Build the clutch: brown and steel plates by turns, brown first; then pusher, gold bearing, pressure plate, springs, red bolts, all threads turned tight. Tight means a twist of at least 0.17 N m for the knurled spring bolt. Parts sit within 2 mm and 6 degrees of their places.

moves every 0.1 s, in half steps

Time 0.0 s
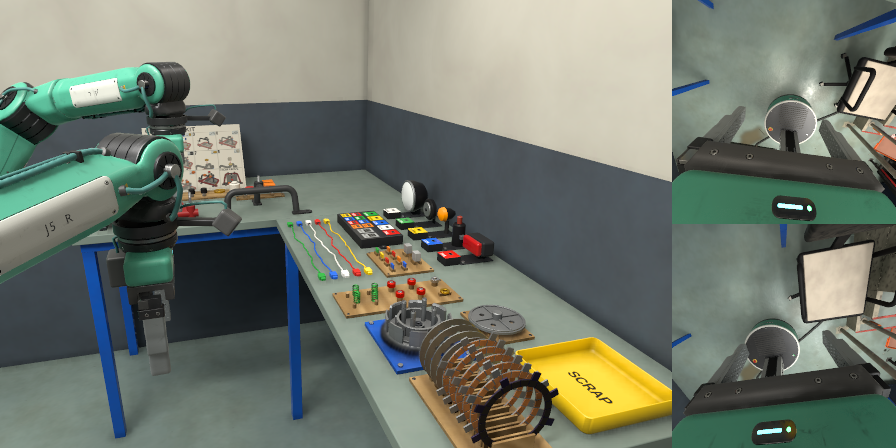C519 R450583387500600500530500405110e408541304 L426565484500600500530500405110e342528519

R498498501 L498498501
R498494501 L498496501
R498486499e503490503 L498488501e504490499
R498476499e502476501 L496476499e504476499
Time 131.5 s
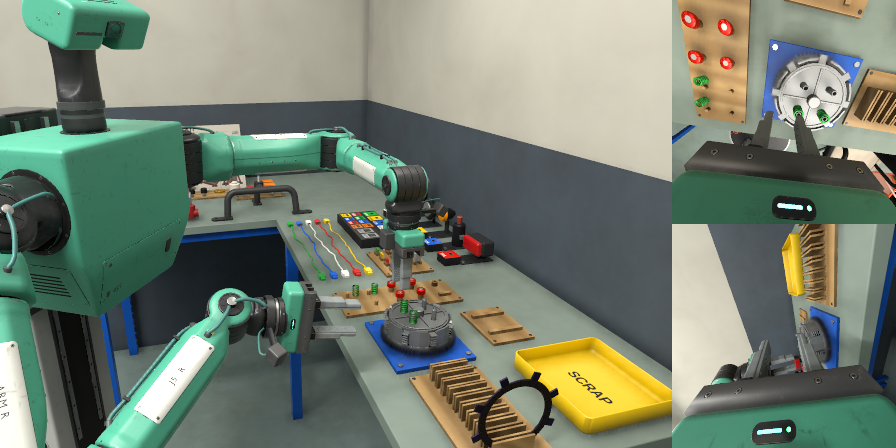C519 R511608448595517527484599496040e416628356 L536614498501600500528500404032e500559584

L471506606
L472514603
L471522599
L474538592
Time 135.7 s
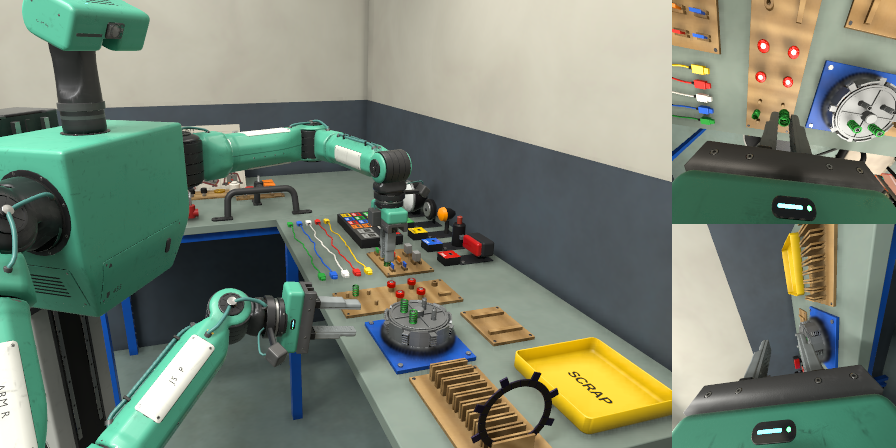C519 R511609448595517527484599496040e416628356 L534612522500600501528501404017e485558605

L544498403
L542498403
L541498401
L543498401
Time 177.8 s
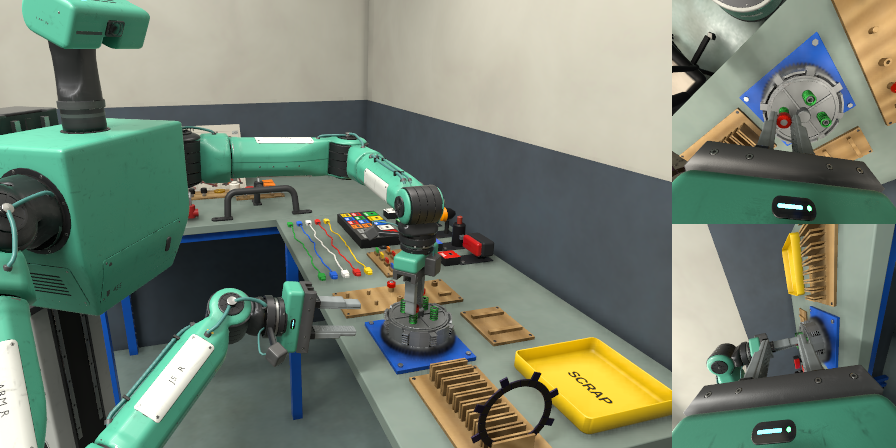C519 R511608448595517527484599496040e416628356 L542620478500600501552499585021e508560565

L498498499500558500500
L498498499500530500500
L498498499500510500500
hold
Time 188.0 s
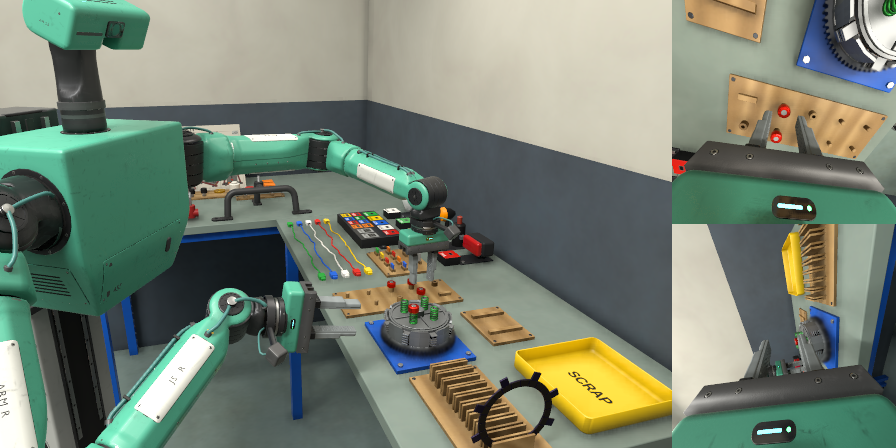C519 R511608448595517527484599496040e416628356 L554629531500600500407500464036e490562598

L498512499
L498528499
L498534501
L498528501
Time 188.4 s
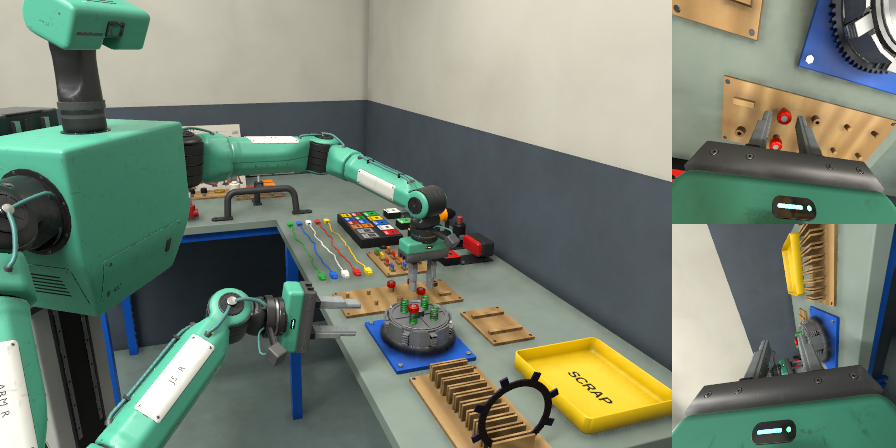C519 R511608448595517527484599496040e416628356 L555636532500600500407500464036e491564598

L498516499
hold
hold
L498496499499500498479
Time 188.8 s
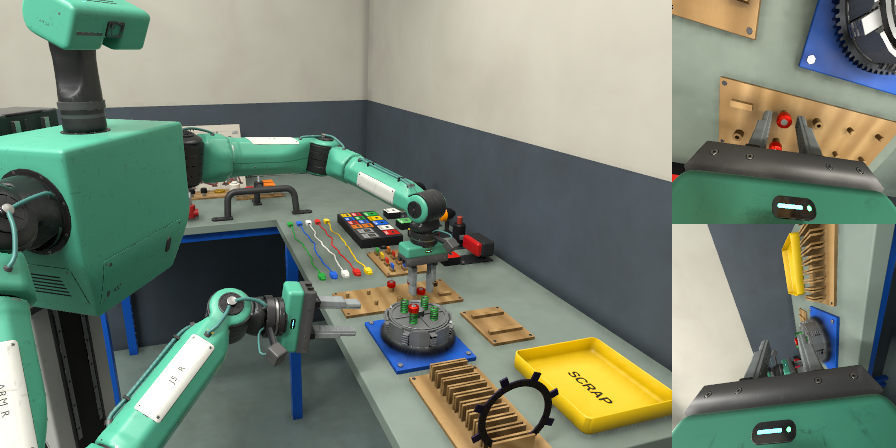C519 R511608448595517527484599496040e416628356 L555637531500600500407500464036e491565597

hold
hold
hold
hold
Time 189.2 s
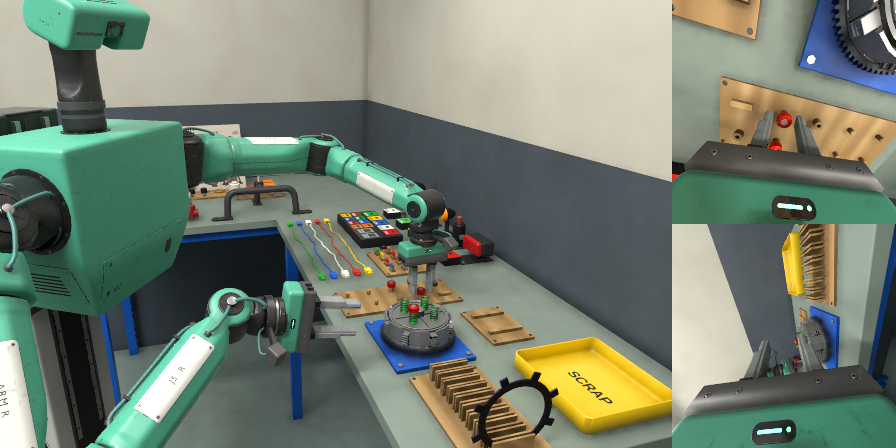C519 R511608448595517527484599496040e416628356 L555637531501600500407501464033e490565598

hold
hold
hold
L498498499500500500493
L498498499500500500504
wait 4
L498484499
L498468499
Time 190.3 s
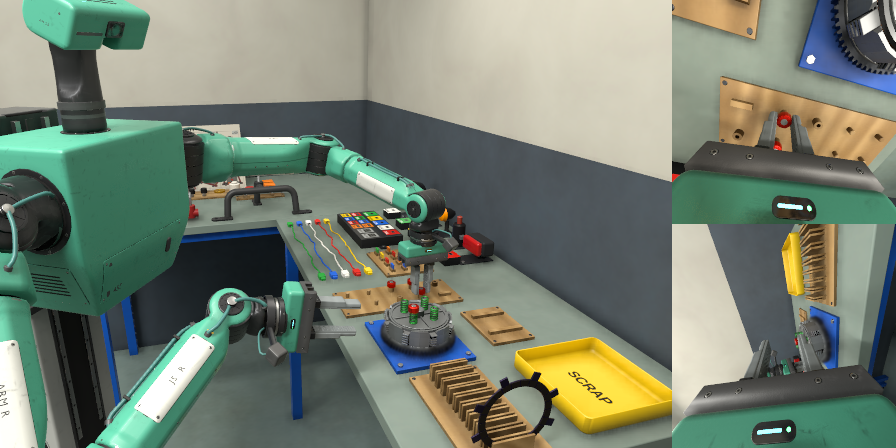C519 R511608448595517527484599496040e416628356 L554637531500600500407500464021e490565598

L498454499
L498444499500496500500
L498434501500478500500e504472499
L498432499500454500500
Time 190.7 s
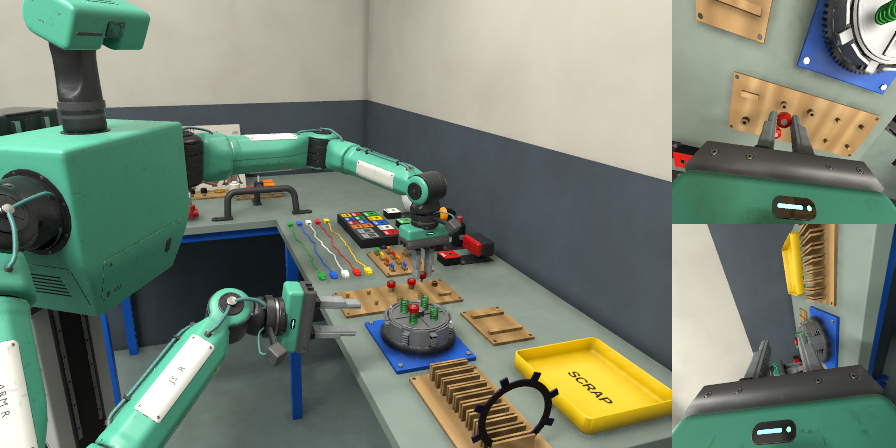C519 R511608448595517527484599496040e416628356 L554625531501600500409501458021e490561599

L496432487500428500500
L494440472501408502500
L494458454501400502500
L492476440500396500500e528490465
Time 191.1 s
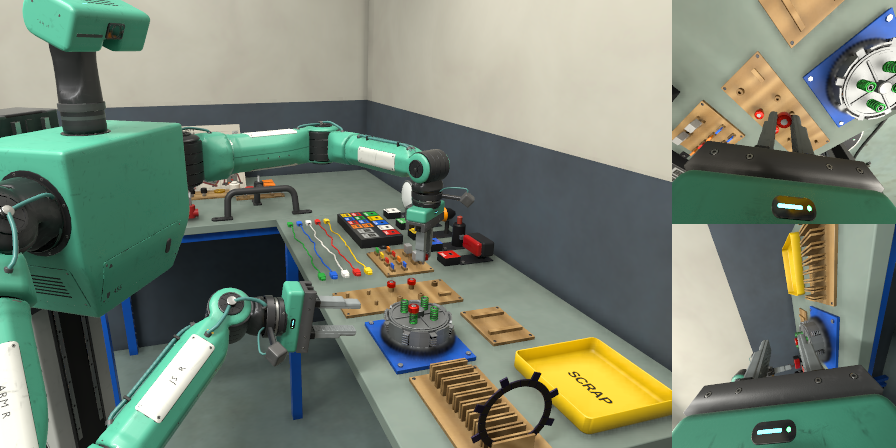C519 R511608448595517527484599496040e417628356 L554612526500600500454500411021e492557596

L490488432500396500500e529492461
L489494430500396500500e530498457
L490498432500398500500e530500457
L492498432500398500500
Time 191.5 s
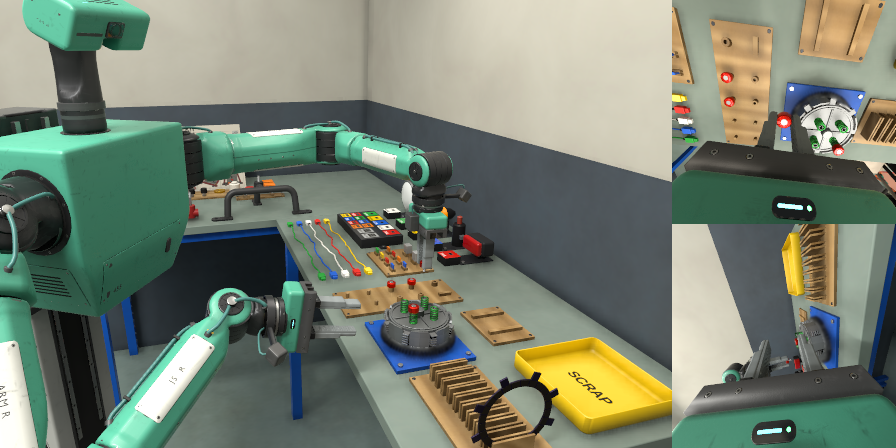C519 R511608448595517527484599496040e416628356 L552611511500600500531500405021e498556587

L490498432500396500500
L490500432499396498500
L491502438499398498500e523500456
L491508446500400500500e521500455
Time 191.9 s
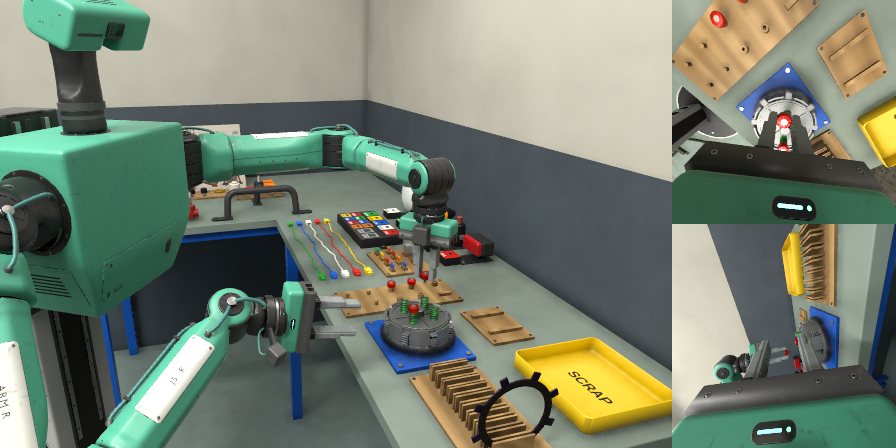C519 R511608448595517527484599496040e416628356 L550611498500600500584500446021e504557577

L495516468498418501500e512510474
L497524488498442499500e504516491
L496516501499468498500e501508498
L496504501e501500498
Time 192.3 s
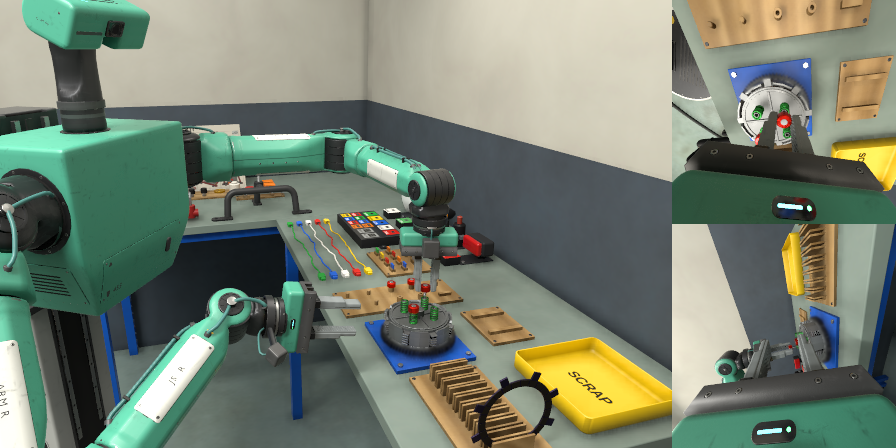C519 R511608448595517527484599496040e416628356 L550616492500600500600500499021e505558574

Re504504501 Le503502495
hold
hold
hold
L498500501
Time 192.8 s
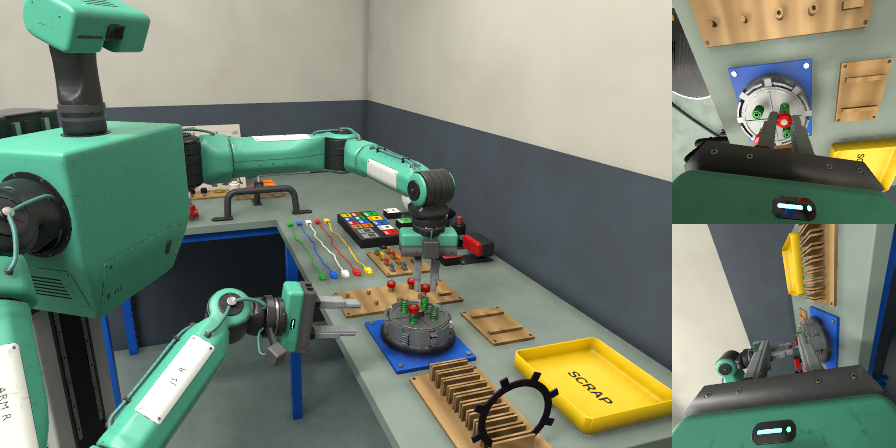C519 R511608448595517527484599496040e417629356 L549616492500600500600500500021e505558574

L498504501
L498506501
L498508501
L498508501
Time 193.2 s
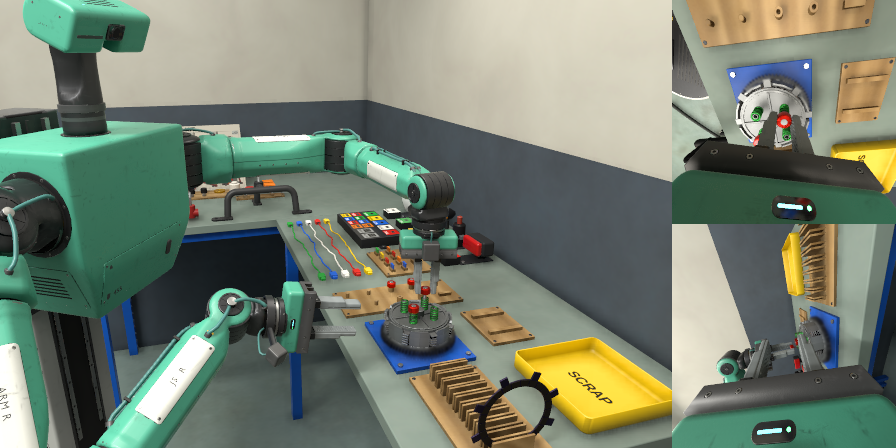C519 R511608448595517527484599496040e417629356 L550618492501600500600499500021e505559574

L498508501
L498508499
L496508499
L498498501
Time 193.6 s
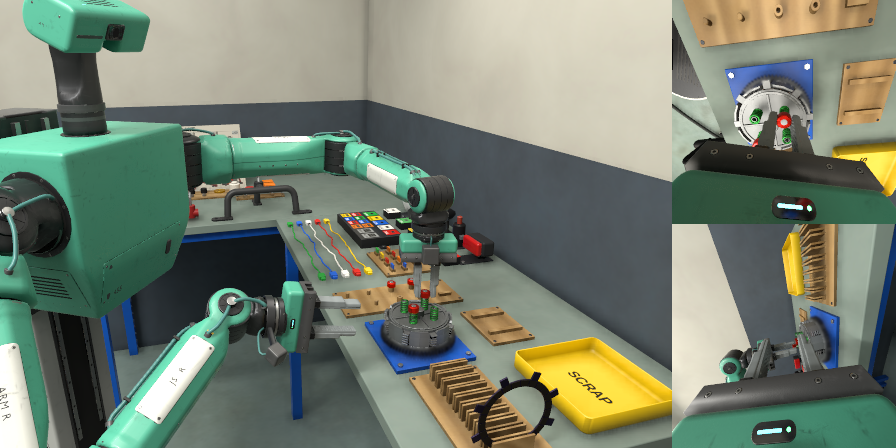C519 R511608448595517527484599496040e417629356 L550619492500600500600500500021e505560574

hold
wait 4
L498498501500522500500
L498498501500550500500
L498498501500576500500
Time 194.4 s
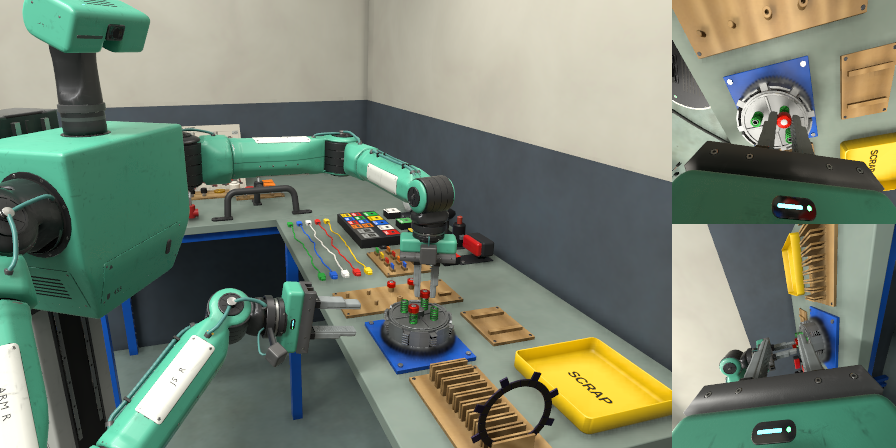C519 R511608448595517527484599496040e417629356 L550619492500600500599500488021e505560574

L498498501502598499500e503496495
Re502500499 L498498501501608498500
L498498501500608500500
L498498501500608500500
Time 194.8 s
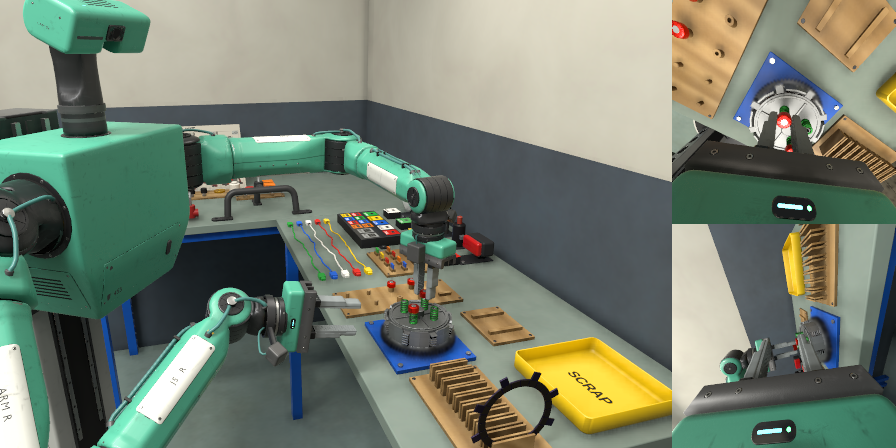C519 R511608448595517527484599496040e417629356 L549619492500600500556500417021e505559574

L498498501499608498500
L499498498499608498500
L499498498499608498500e503496495
L499498498499608498500
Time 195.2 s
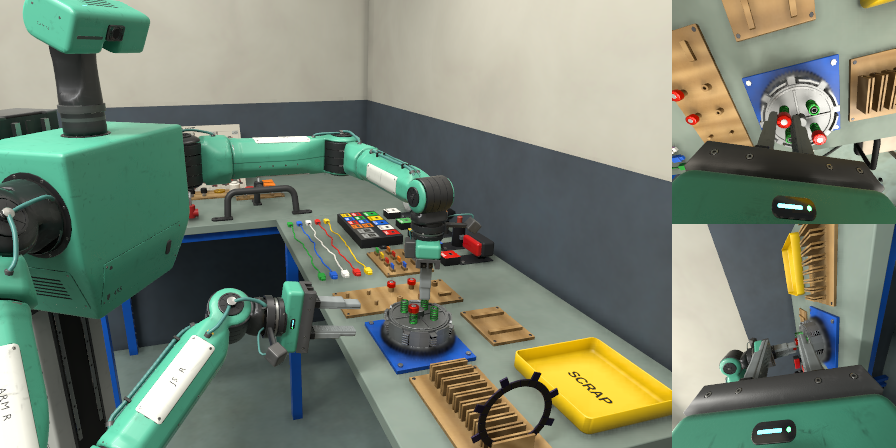C519 R511608448595517527484599496040e417629356 L549619492501600500477500403021e505559574

L499498498499608498500
L499498498499610498500e501498498
Re496494501 L499498498499610498500
L499498498499610498500
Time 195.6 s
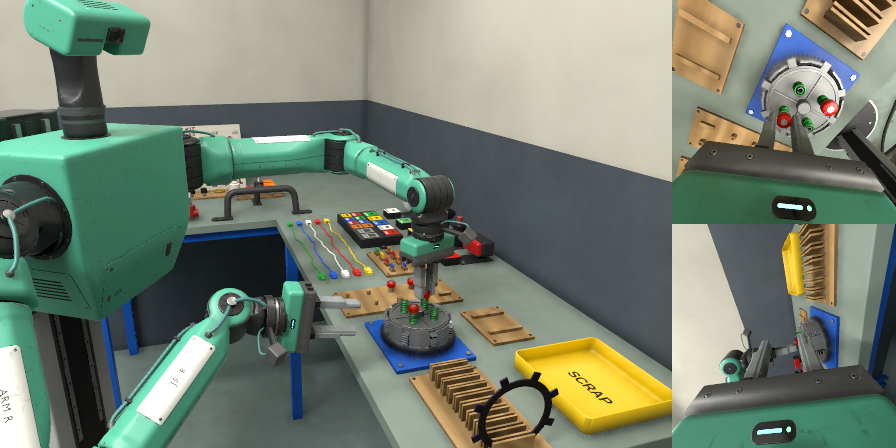C519 R511608448595517527484599496040e417629356 L549619492500600499413500451021e505558574

L498498499499608498500
L498498499499608498500
L497498497499608498500
L497498497499608498500e503498495
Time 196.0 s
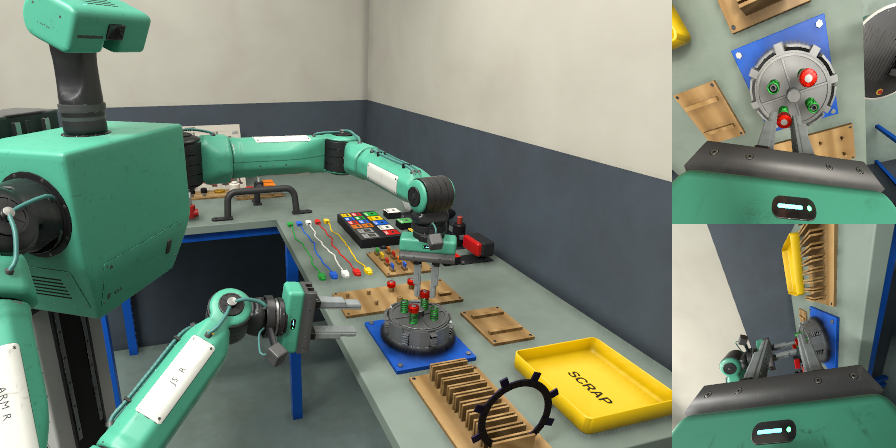C519 R511608448595517527484599496040e417629356 L550619492500600499405500532021e505559574

L497498497499610498500
L497498497499610498500
L497498497499608498500e501498498
Re496494501 L497498497499608498500
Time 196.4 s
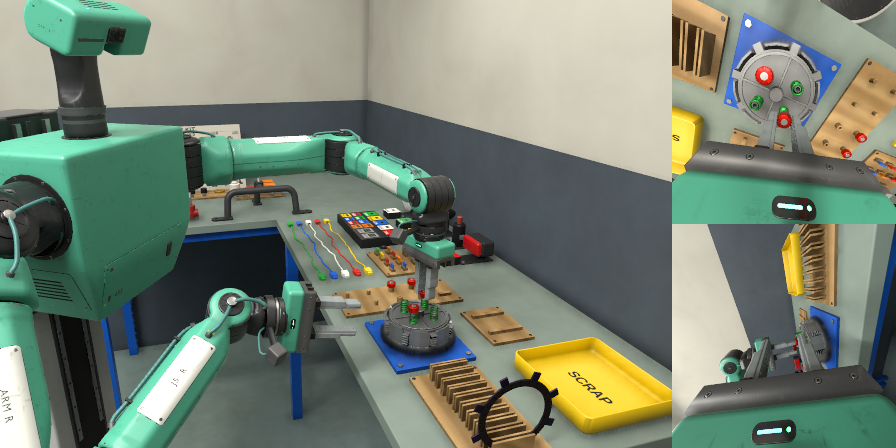C519 R511608448595517527484599496040e417630356 L550619492500600500459500591021e505559574

L498498499499610498500
L496498499500608500500
L496498499500606500500
L496498499500586500500
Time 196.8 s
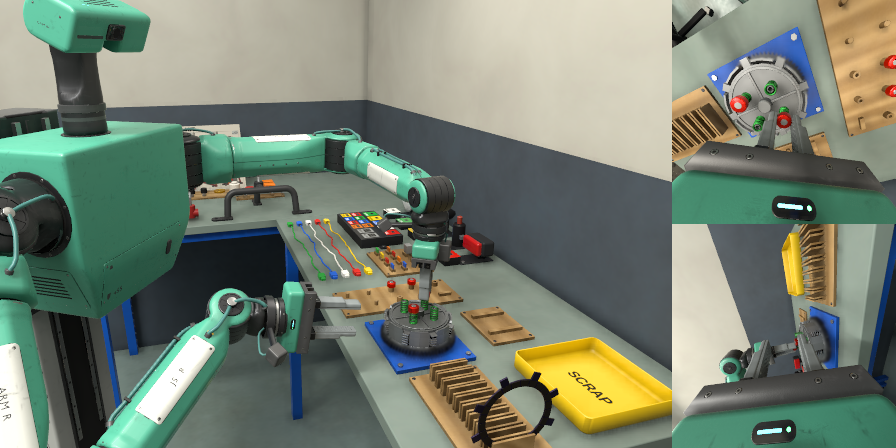C519 R511608448595517527484599496040e417629356 L550619492500600500540500592021e505559574

L496498499500560500500
L496498499500532500500
hold
hold
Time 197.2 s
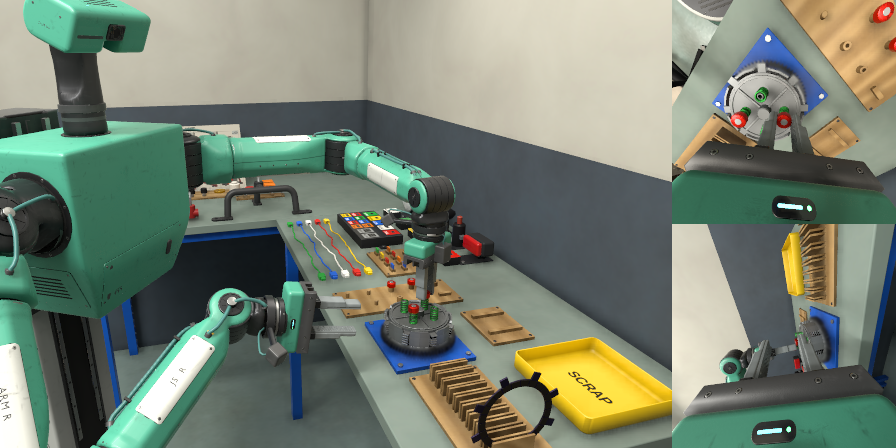C519 R511608448595517527484599496040e417629356 L550619492500600500564500577021e505559574

L496498499500478500510
L496498499500452500500e501494498
L498498499500426500500
L500498500500406500500
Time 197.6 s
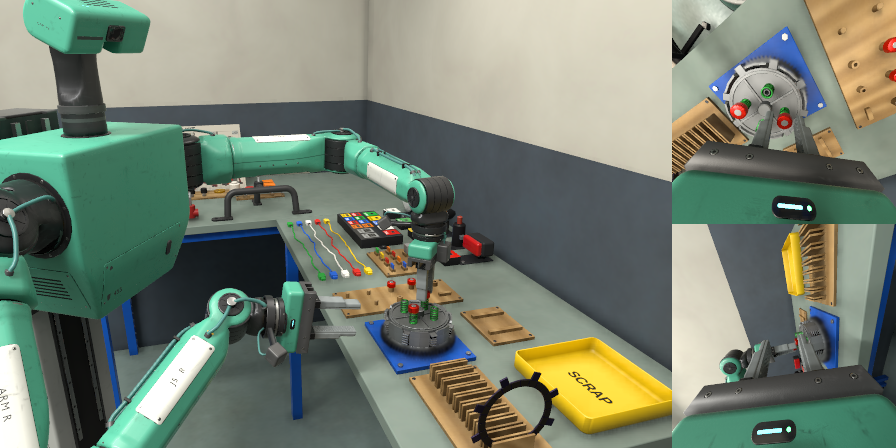C519 R511608448595517527484599496040e417629356 L549619492500600500536500593031e505559574

L498498501500398500500
L498498501500396500500e501498498
L498498501500396500500
L498498501500398500500
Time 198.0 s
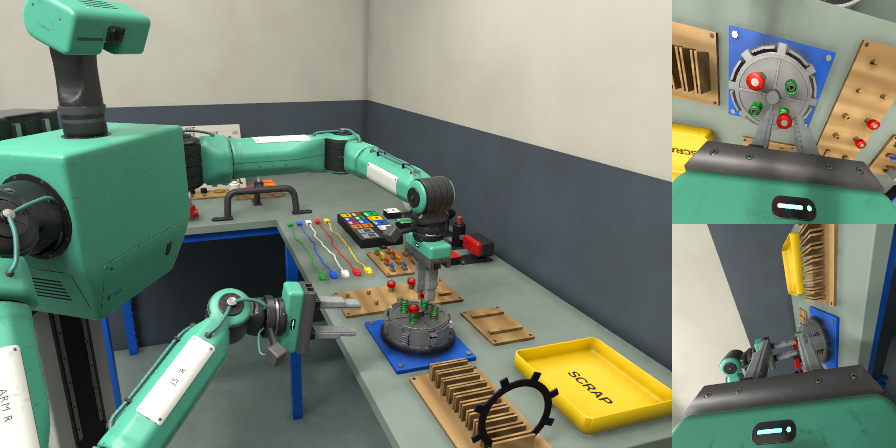C519 R511608448595517527484599496040e417630356 L550619492500600499459501591031e505559574

L498498499500398500500
L498498499500398500500e503498495
Re498494501 L498498501501396502500
L498498501501396502500
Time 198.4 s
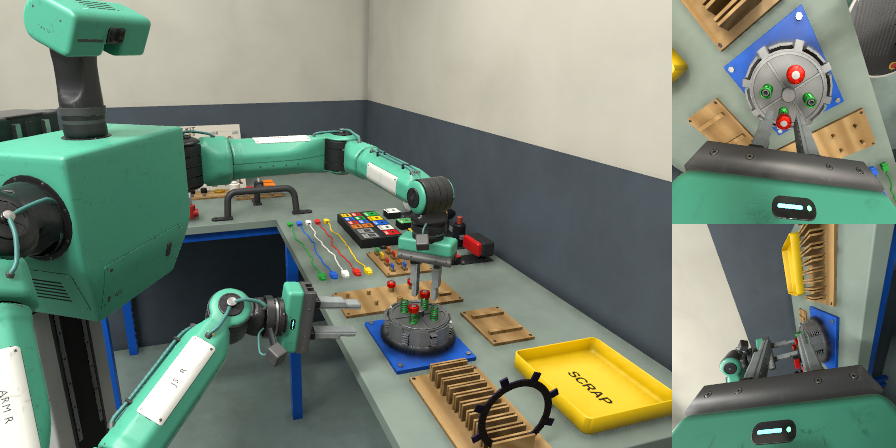C519 R511608448595517527484599496040e417629356 L550620492500600500407500536031e505558574

L498498499500396500500
L496500501500398500500
L498498501500398500500
L498498501500396500500
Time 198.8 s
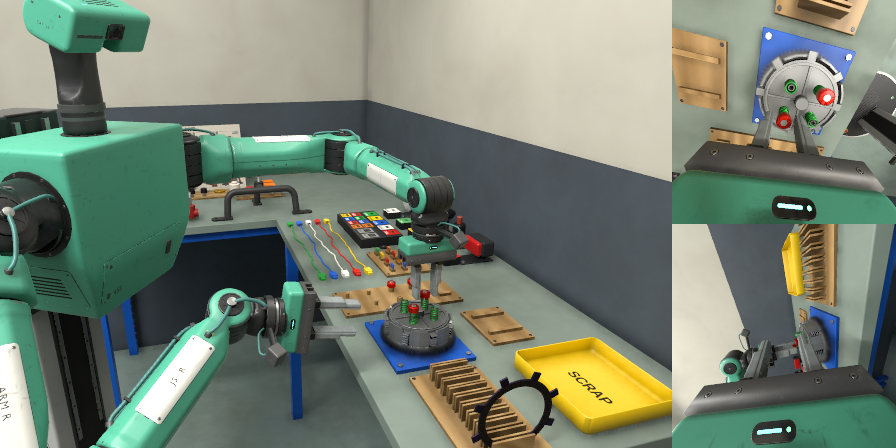C519 R511608448595517527484599496040e417629356 L550620492501600500409500459031e505559574

L498498499500396500500e503498495
Re502500499 L498496499500398500500
L498496499500396500500
L498498501500398500500
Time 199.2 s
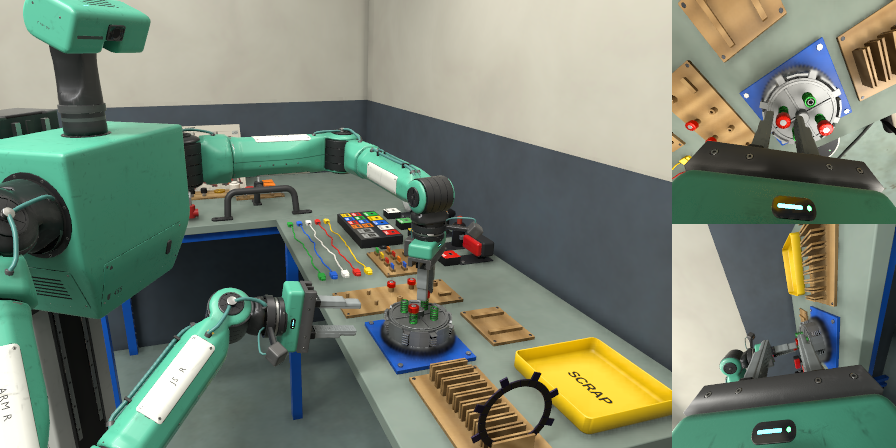C519 R511608448595517527484599496040e417629356 L550619492501600500465500406031e505558574

L498500501500398500500
L498498501498398501500
L498498501498398501500e501500498
L498498501500398500500
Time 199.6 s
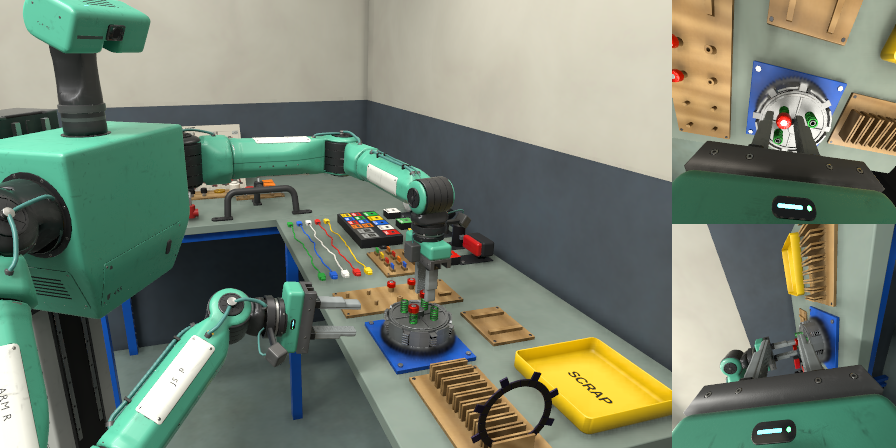C519 R511608448595517527484599496040e417629356 L550620492501600500542499409031e505560574

L498496499500396500500
L496498499501400502500
L498498501500420500500e503498495
Re500496500 L498498501500442500500
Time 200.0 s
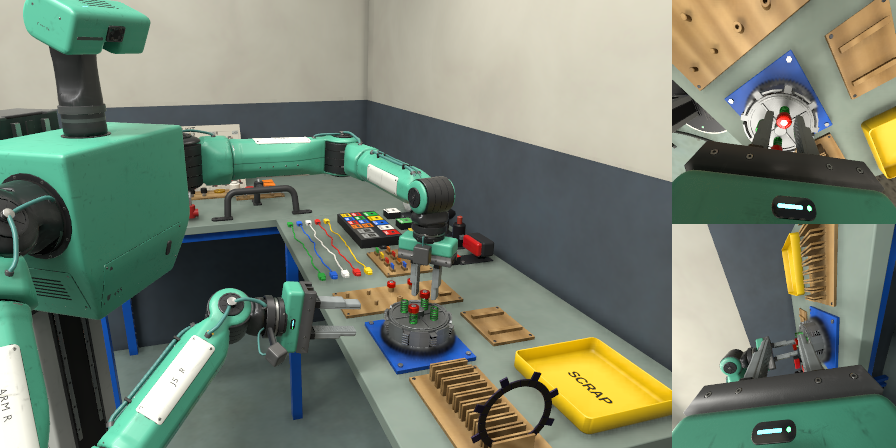C519 R511608448595517527484599496040e417630356 L550620492500600500591500459031e505560574

L498496499500468500500e501504496
Re496496501 L498498499
Le501502498
hold
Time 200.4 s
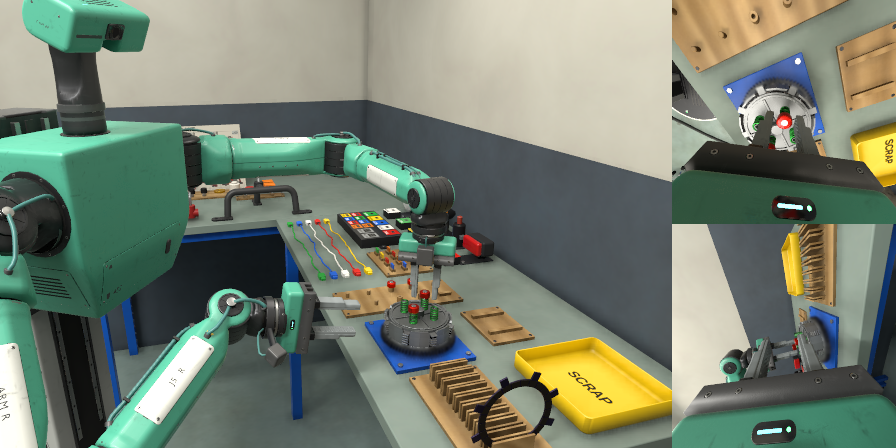C519 R511609448595517527484599496040e417629356 L549620492500600500596500473031e505560574

hold
L496498501500500500484
L496498501
hold
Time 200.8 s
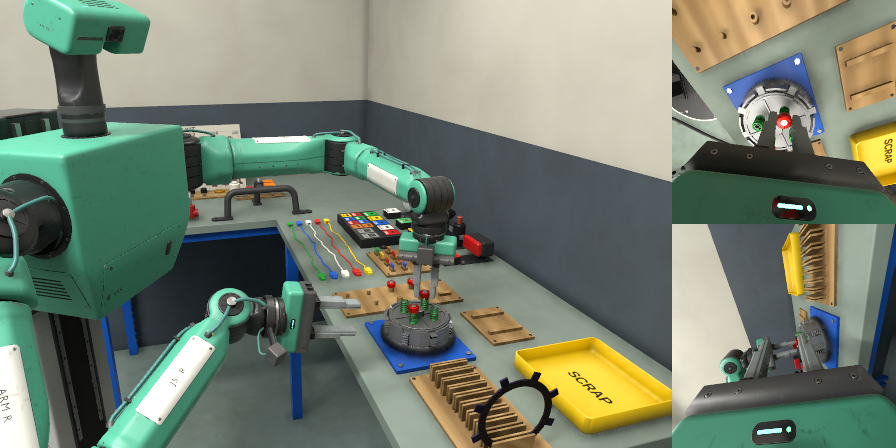C519 R511608448595517527484599496040e417629356 L550620492500600500596500472021e505560574

hold
L498498499500504500500
L498498499500522500493
L498498499500546500504
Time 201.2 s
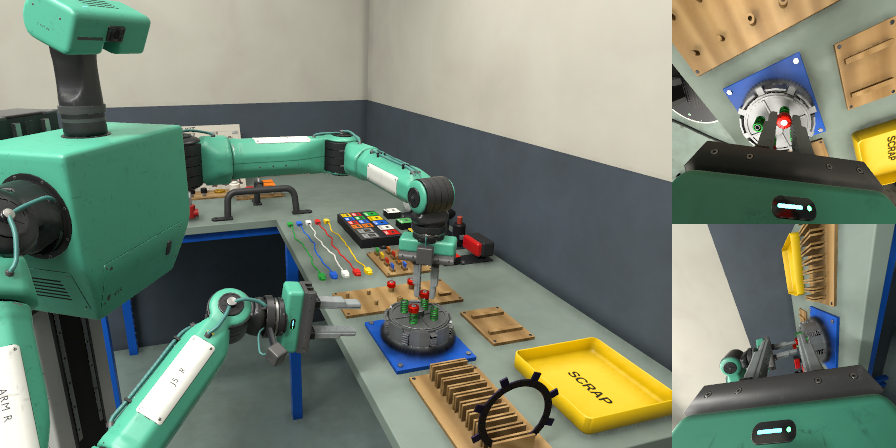C519 R511608448595517527484599496040e417629356 L550620492500600500594500466021e505560574

L498498499500572500500
L498498499500592500500
L498498499500602500500e501496498
Re500496500 L498498499499604498500
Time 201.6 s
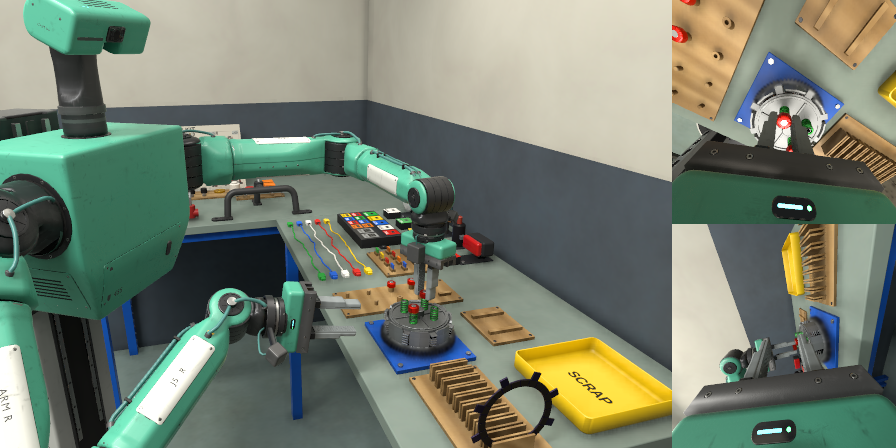C519 R511608448595517527484599496040e417630356 L550620492500600500554500416021e505560574

L498498499499604498500
L498498499500602500500
L498498499500602500500
L498498499500604500500
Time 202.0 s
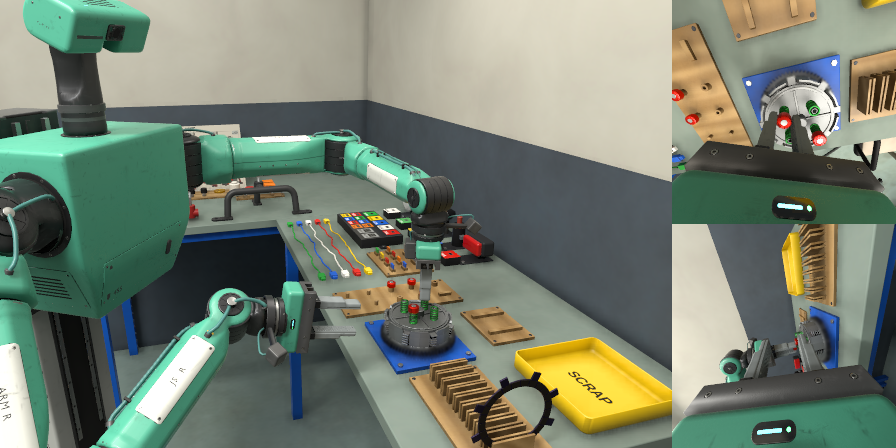C519 R511608448595517527484599496040e417629356 L549620492500600500478500402021e505560574

L498498499500604500500e501498498
L498498499500602500500
L498498499500602500500
L498498499499604498500e501498498
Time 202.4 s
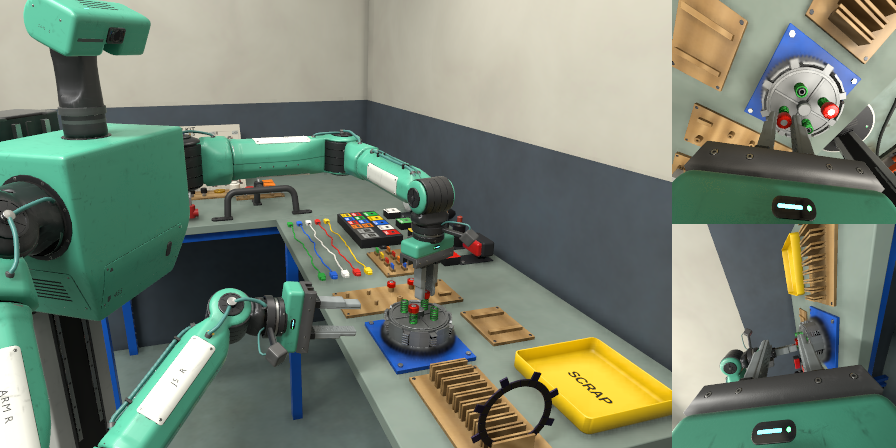C519 R511608448595517527484599496040e417630356 L550620492500600500415500447021e505560574

Re496494499 L498498499499604498500
L498498499500604500500
L498498499500602500500
L498498499500602500500
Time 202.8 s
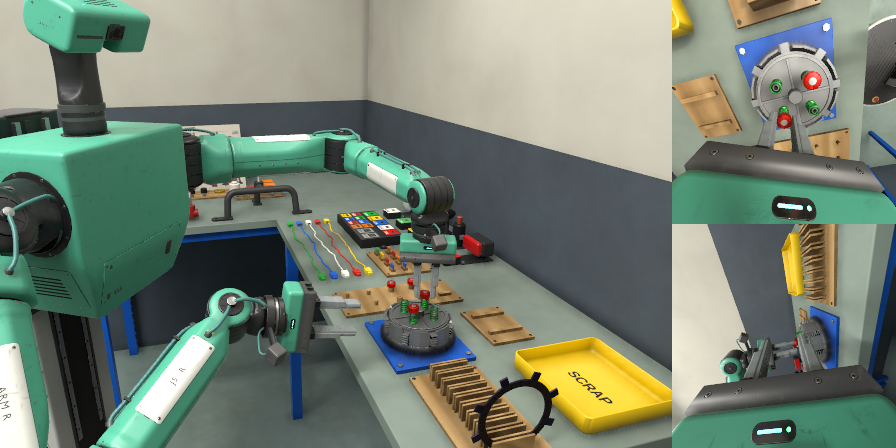C519 R511608448595517527484599496040e417629356 L550620492500600500403501523021e505559574

L498498499500602500500
L498498499500604500500e501498498
L498498499500604500500
L498498499500604500500
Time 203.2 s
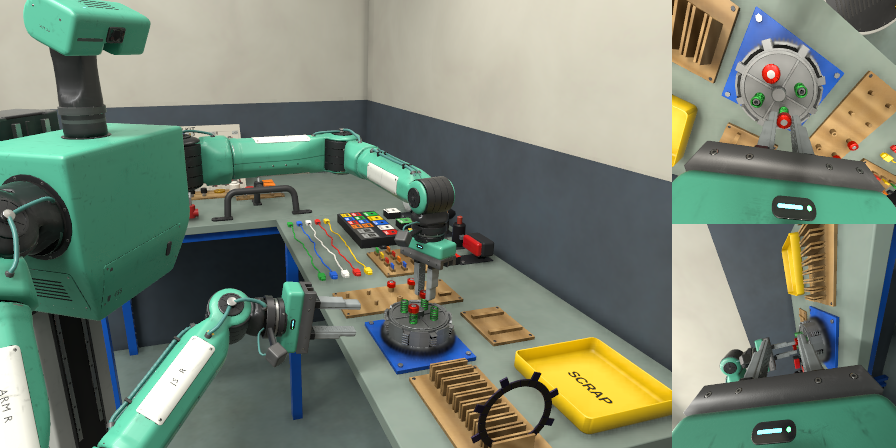C519 R511608448595517527484599496040e417630356 L550620492500600500447500585021e505559574

L498498499500604500500e501500496
Re496494501 L498498499500602500500
L498498499500602500500e501496498
L498498499500600500500
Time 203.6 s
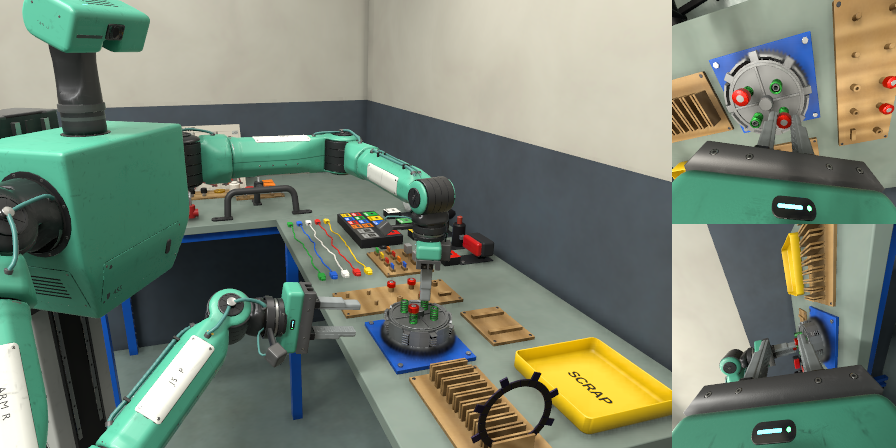C519 R511609448595517527484599496040e417629356 L550620492500600500513500599021e505559574

L498498499498582501500
L498498499498558501500
L498498499500530500500
L498498499500510500500
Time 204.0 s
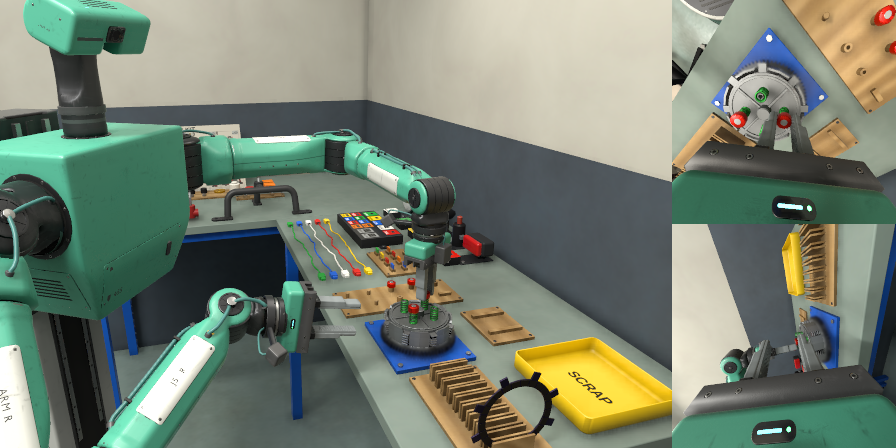C519 R511608448595517527484599496040e417630356 L550620492500600500564500577021e505559574

hold
hold
L498498499500478500510
L498498499500452500500
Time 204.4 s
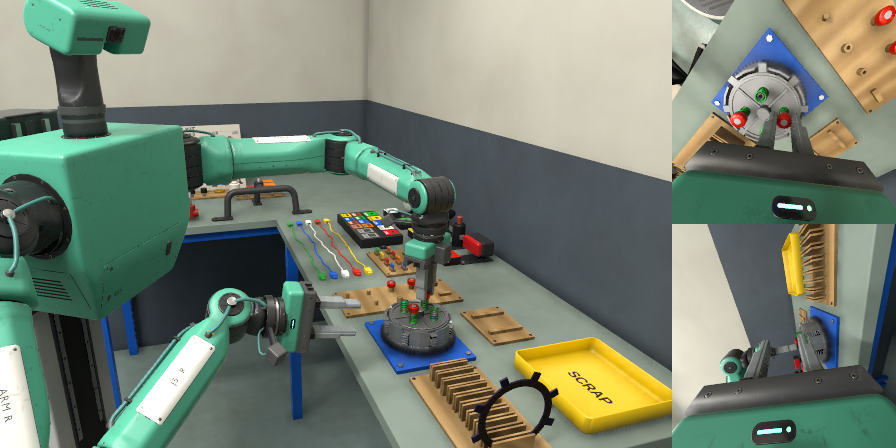C519 R511608448595517527484599496040e417630356 L550620492500600500563500578021e505559574

L498498499500426500500e501494498
L498498501500408500500
L498496501500400500500
L496498501500398500500
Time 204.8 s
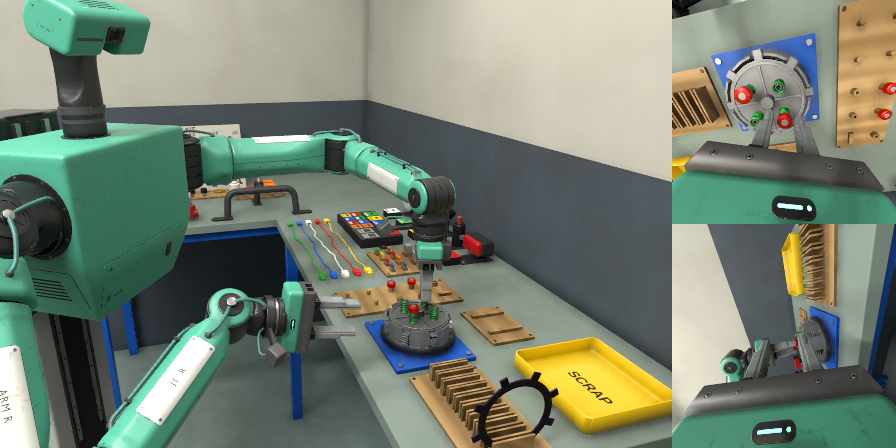C519 R511608448595517527484599496040e417630356 L550620492500600500498500600031e505559574

L498498501500396500500e501498498
L498498501502396499500
L498498499502398499500
L498498499500398500500
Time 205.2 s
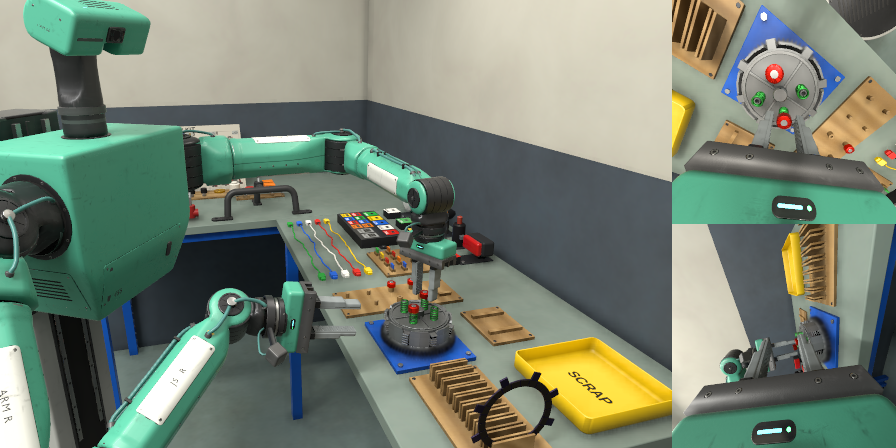C519 R511608448595517527484599496040e417630356 L549620492500600500427500569031e505559574

L498498501500396500500e501498498
Re496494501 L498498501500396500500
L498496499500398500500
L498498499500398500500
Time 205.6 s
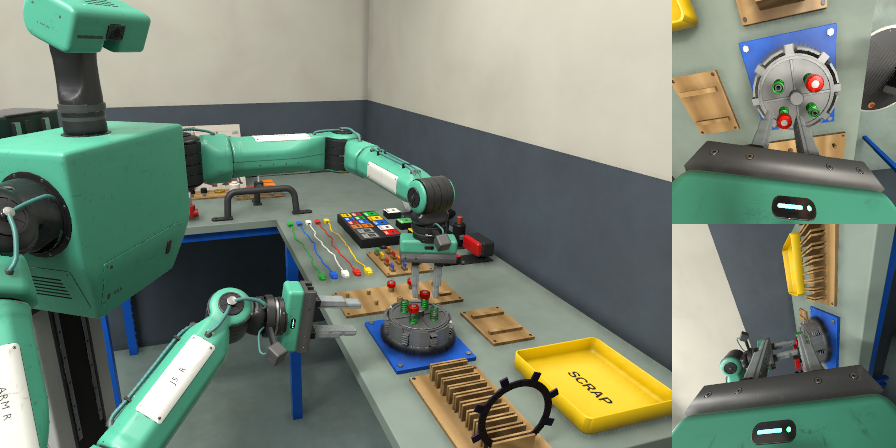C519 R511608448595517527484599496040e417629356 L550619492501600500400501497031e505558574

L498500501500398500500
L498498501500396500500
L496498501501396502500
L496498501501396502500e501498498
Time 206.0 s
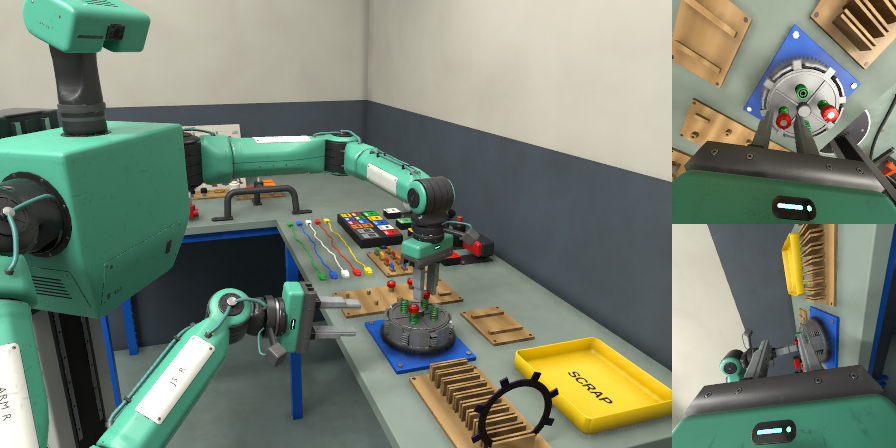C519 R511608448595517527484599496040e417629356 L549620492500600500432500427031e505560574

L498498499500398500500
L499496498500398500500
L498496499500398500500
L496500501500398500500e501500498
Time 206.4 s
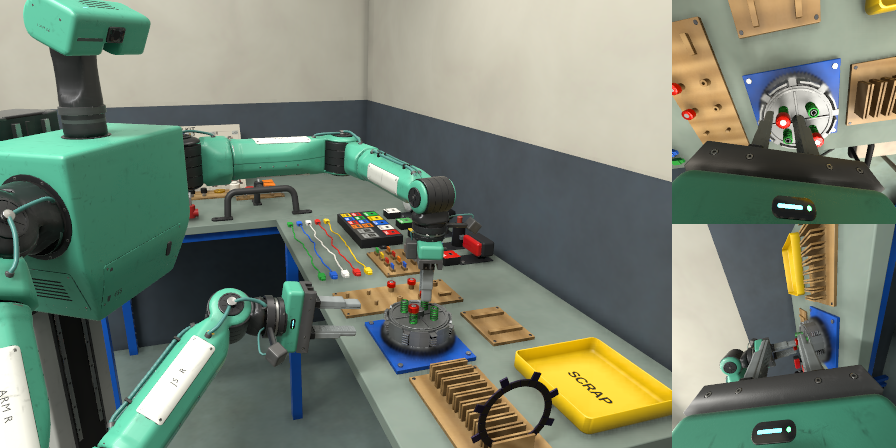C519 R511608448595517527484599496040e417630356 L550619492500600500494500400031e505560574

Re498494499 L498500501500396500500
L498498501500396500500
L498498499500396500500
L498500501500400500500
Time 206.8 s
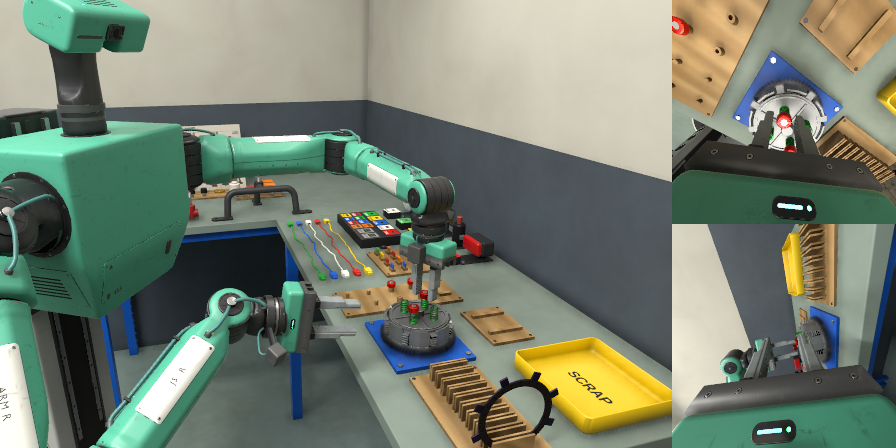C519 R511608448595517527484599496040e417629356 L549620492500600500574500432031e505560574

L498496501500420500500
L498496501500442500500
L498498499500468500500
hold
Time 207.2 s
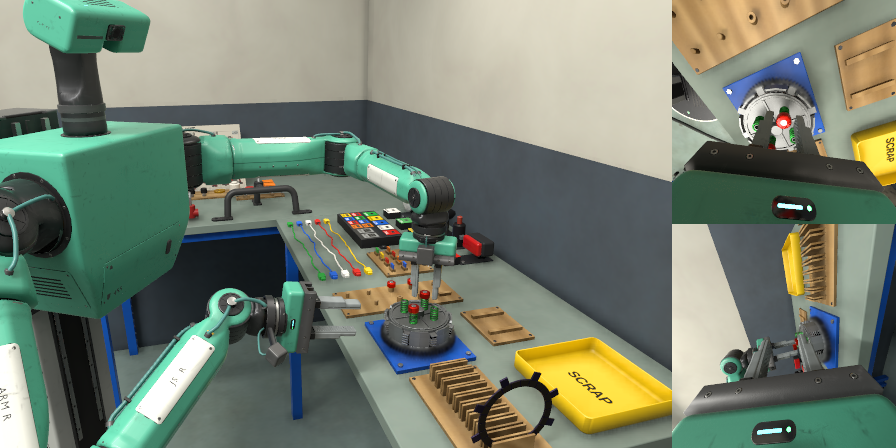C519 R511608448595517527484599496040e417629356 L550620492500600500596500472031e505561574

hold
L498498501500500500484
hold
hold
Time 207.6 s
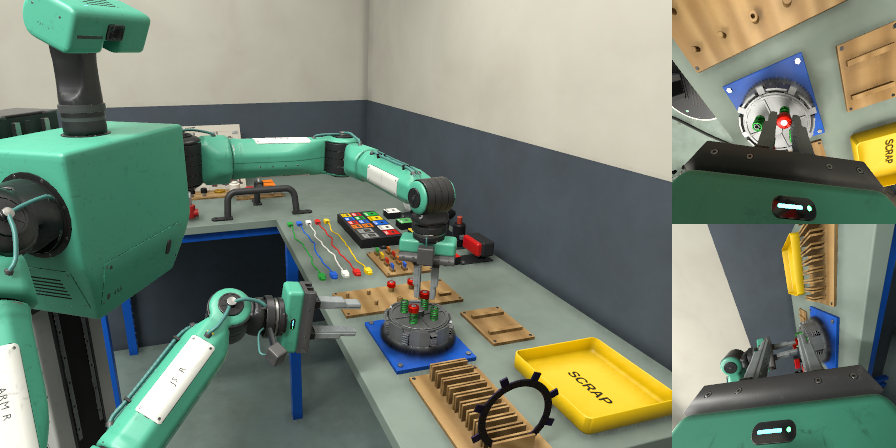C519 R511608448595517527484599496040e417629356 L550620492500600500596500473021e505561574

hold
L498496501500504500493
L498496501500522500504
L498498501499546498500
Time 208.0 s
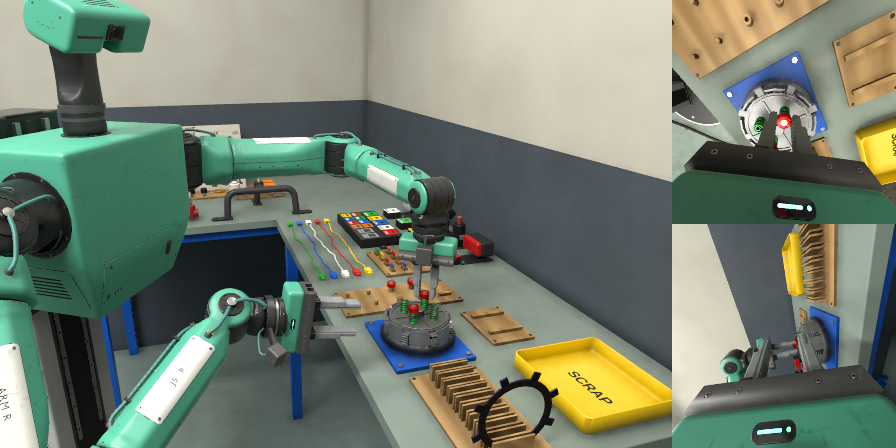C519 R511608448595517527484599496040e417629356 L549620492500600500592500461021e505561574

L498498501499572498500e503492495
L498498501500592500500
L498498501500602500500
L498498501499604498500
